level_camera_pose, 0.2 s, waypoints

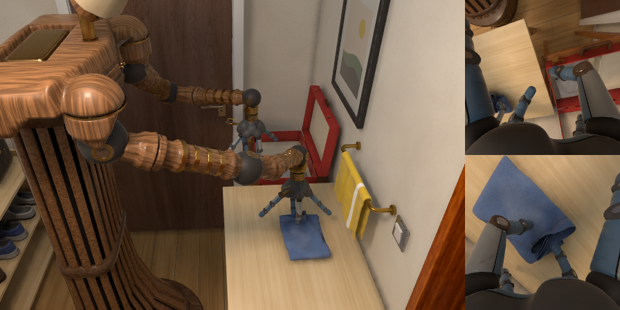R 260 1217 1242, 1 96 -27, -4 27 96, 57, tips 0 -38 179, 146 0 158, 0 39 179, -144 0 160. L 78 1093 1553, 0 100 0, -54 0 84, 50, tips 0 35 179, 146 0 158, 0 -35 179, -146 0 158. Base. Camera 1341, 0 58 81, 100 1 0
R565804560501596473496527596057t500500500i500500500m500500500r500500500 L519773638500600500446500584050t500500500i500500500m500500500r500500500 B500500500

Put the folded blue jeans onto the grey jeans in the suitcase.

R565804561501597475496525597057r497500497 Lt500501500m500500501
